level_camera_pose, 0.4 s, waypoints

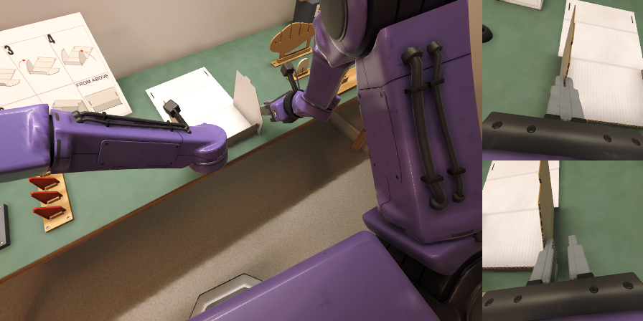R 71 498 522, -49 65 59, 77 0 64, 20. L -150 482 396, -41 64 65, 84 -1 54, 1. Camera 579, 0 83 55, 100 0 0
R518624380451565559577500564020 L463620349459564565584499554001

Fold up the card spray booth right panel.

R514624379451565558577500564020 L463621349460564565585500553000
